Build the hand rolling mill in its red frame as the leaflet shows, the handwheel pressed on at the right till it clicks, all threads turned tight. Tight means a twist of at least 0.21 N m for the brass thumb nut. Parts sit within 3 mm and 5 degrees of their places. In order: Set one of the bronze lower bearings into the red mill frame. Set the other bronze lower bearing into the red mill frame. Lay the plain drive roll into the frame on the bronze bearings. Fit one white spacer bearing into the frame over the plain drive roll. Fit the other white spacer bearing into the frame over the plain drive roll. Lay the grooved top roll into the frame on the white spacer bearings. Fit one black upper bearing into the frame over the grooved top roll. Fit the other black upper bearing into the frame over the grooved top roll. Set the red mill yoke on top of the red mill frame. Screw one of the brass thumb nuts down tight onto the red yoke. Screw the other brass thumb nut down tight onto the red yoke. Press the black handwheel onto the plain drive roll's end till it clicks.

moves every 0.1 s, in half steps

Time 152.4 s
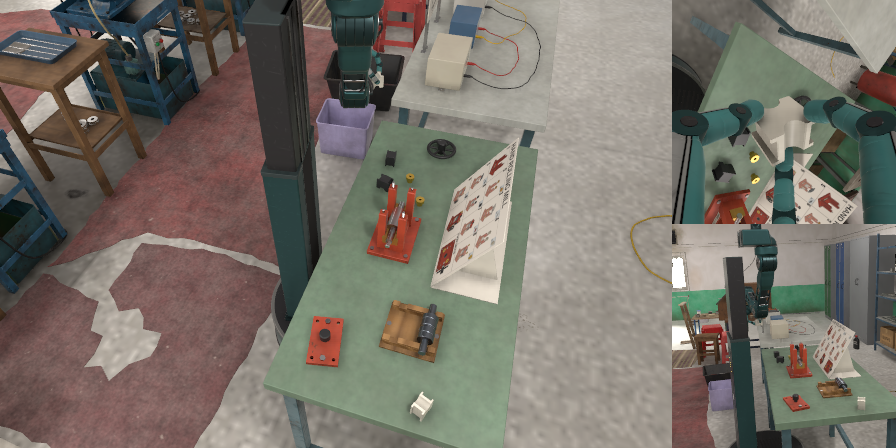C548 R530748643555583504581448472042t500471652i525514652m473516652e510719575

R390498490500460500500
R396498491498462501500
R407498494498466501500
R429498499499474503500
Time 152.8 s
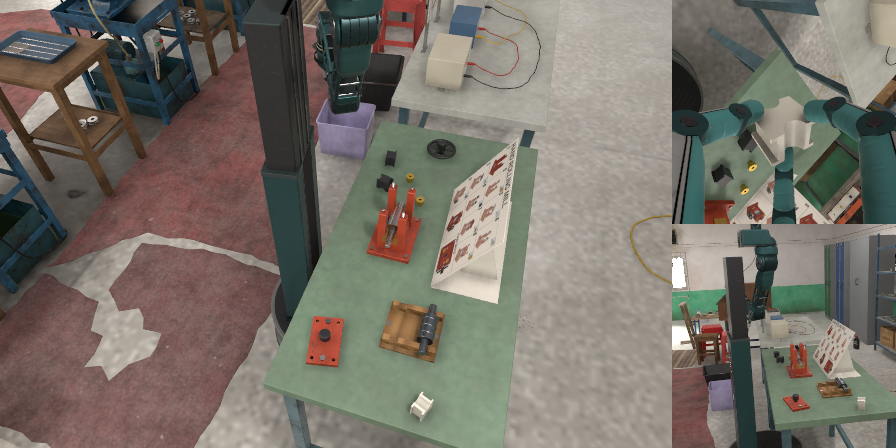C548 R505747642551583521585448499042t500471652i525514652m473516652e502721572

R450500503501482502500
R474500504500490500500
hold
hold
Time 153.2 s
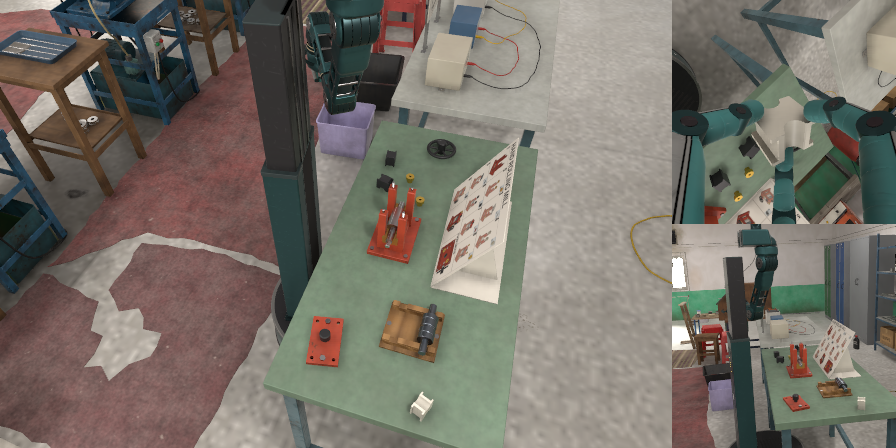C548 R498748642549583526585448506042t500471652i525514652m473516652e500720572

hold
B496500500
B484500500
B468500500
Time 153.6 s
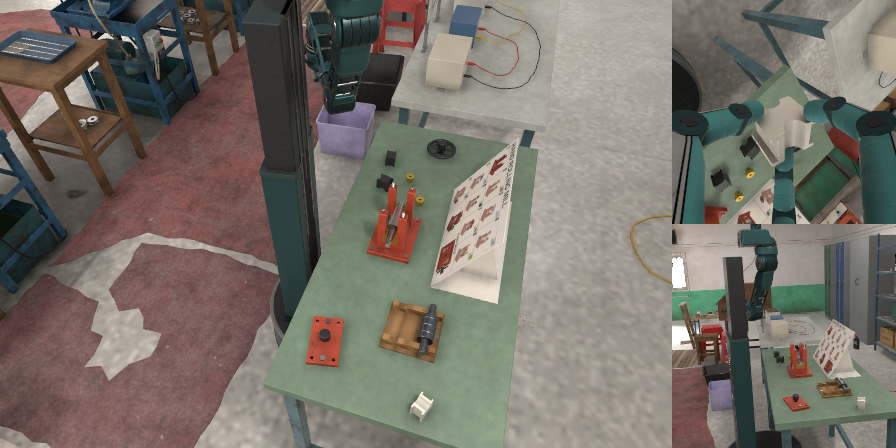C548 R497747642548584526586449506042t500471652i525514652m473516652e498720572

B455500499
B447500499
B447500499
B453500499
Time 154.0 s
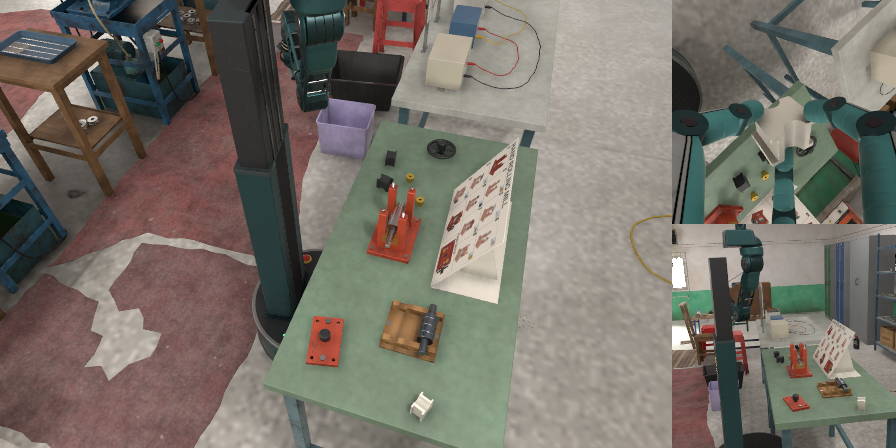C548 R474748647549583526585448506042t500471652i525514652m473516652e477720576

B466500499
B483500499
B493500498
B493500490
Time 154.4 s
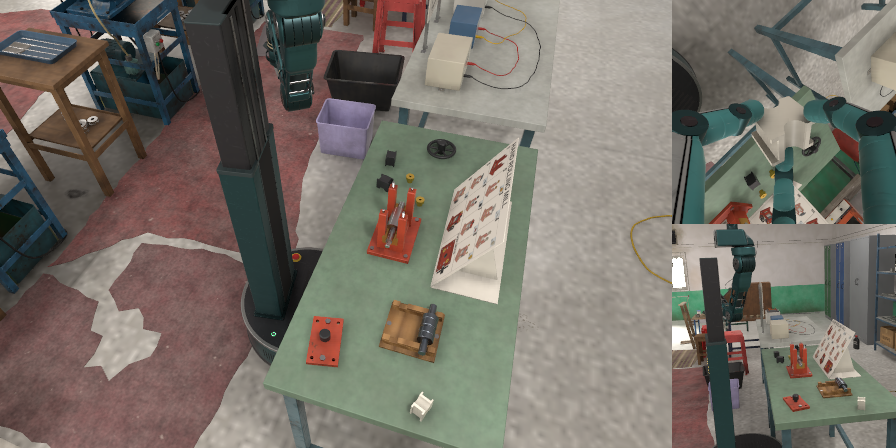C548 R466746646549583526585448505042t500471652i525514652m473516652e468720579

B487500478
B481501466
B475501455
R494502501 B470502446
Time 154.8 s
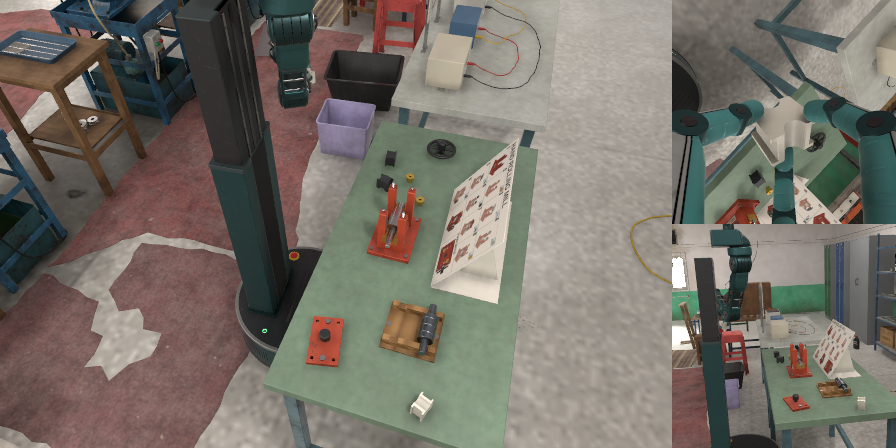C548 R469748650551584521586448498042t500471652i525514652m473516652e464719580

B465502438
R488496484502500499500 B461503432
B458503427
B455503423
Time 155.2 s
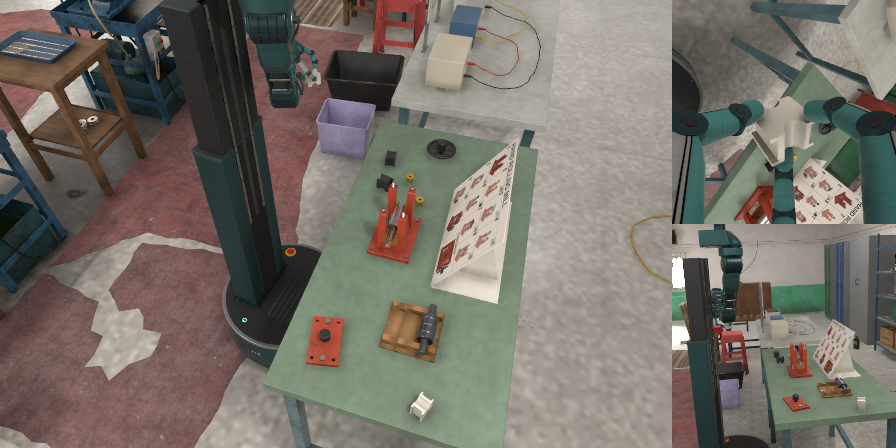C548 R474747647554583511583448480042t500471652i525514652m473516652e454720581

B454503422
B454504419
B454504419
B455504423
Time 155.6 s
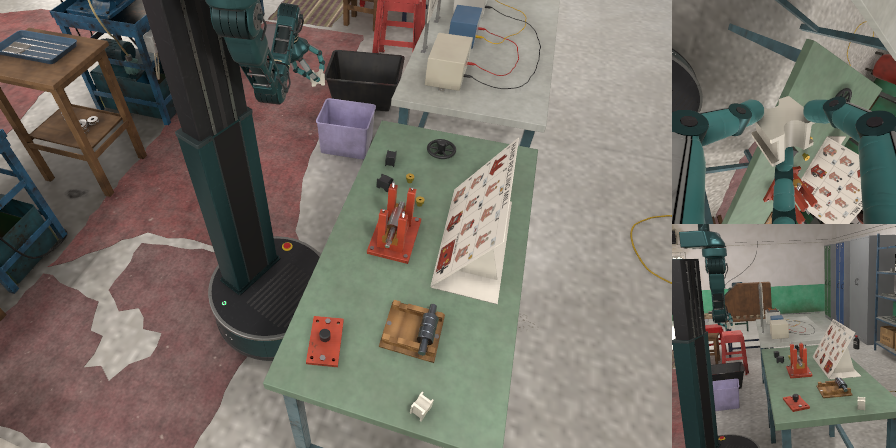C548 R480747648555584497576448461042t500471652i525514652m473516652e444720587

B457503428
B461503433
B465502440
R503504505 B469502448
